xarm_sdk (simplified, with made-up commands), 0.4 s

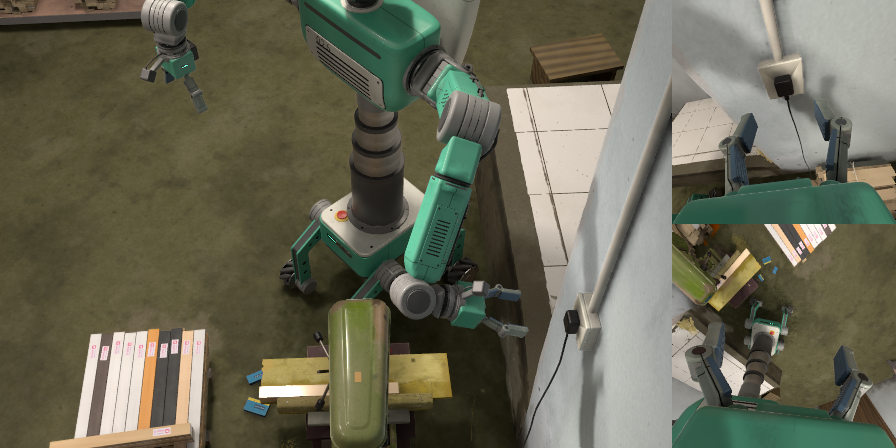R 507 -68 1137, 0 0 -100, 0 -100 0, 116. L 310 772 1017, -73 59 -33, 62 78 1, 70. Base. Camera 1057 1236 2330, -37 -51 -77, -77 63 -5
right.set_servo_cartesian([507.1, -67.9, 1137.2, 179.9, 0.1, 0.0])
right.set_gripper_position(850)
left.set_servo_cartesian([309.9, 772.0, 1017.1, 177.6, -70.5, 143.7])
left.set_gripper_position(512)
base.move(0.0, 0.0, 0.0)

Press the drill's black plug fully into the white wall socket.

finish()
